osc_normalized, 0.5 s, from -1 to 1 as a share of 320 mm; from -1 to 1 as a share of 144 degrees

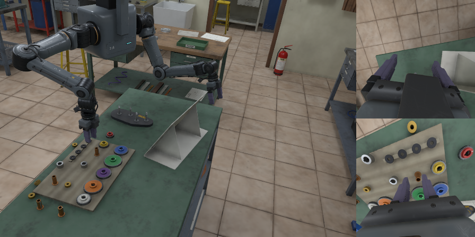R 332 -446 116, 0 0 -100, -21 98 0, 34. L 609 310 153, 34 0 -94, 0 -100 0, 94. Base. Camera 1351 -1175 1031, -48 70 -54, 79 61 8

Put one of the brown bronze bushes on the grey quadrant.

[0.020, 0.006, -0.003, 0.000, 0.000, 0.281, 0.28, 0.000, 0.000, 0.000, 0.000, 0.000, 0.000, -1.00, 0.000, 0.000, 0.000]
